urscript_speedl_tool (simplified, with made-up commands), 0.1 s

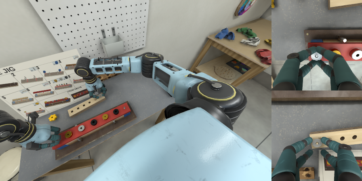R -231 519 333, 0 100 0, -88 0 -47, 19, tips 18 -18 131, 19 18 131, -19 18 131, -19 -18 131. L -362 479 65, 0 100 0, 89 0 46, 0, tips 19 5 130, 19 -8 130, -19 -6 131, -19 6 131. Base. Camera 578, 0 82 57, 100 0 0

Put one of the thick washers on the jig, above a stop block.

right: speedl(in_tool([0.003, -0.004, 0.020, 0.00, 0.00, 0.00]), a=5)
right: rq_move(212)
right: set_thumb([0.000, 0.000, 0.000])
right: set_index([0.000, 0.000, 0.000])
right: set_middle([0.000, 0.000, 0.000])
right: set_ring([0.000, 0.000, 0.000])
left: speedl(in_tool([0.004, 0.004, 0.025, 0.00, 0.00, 0.00]), a=5)
left: rq_move(255)
left: set_thumb([0.000, 0.000, 0.000])
left: set_index([0.000, 0.000, 0.000])
left: set_middle([0.000, 0.000, 0.000])
left: set_ring([0.000, 0.000, 0.000])
set_base([0.000, 0.000, 0.00])
